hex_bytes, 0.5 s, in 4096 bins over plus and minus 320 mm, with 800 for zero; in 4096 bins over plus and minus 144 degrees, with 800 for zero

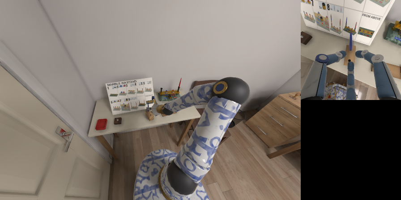R 10 639 537, -38 71 60, 92 35 18, 28, tips 0 -22 146, 19 11 147, -19 11 147. Base. Camera 1598, 0 70 71, 100 0 0

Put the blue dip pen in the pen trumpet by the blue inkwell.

7FD802872800800800CCA800800800800800800800800800800800800
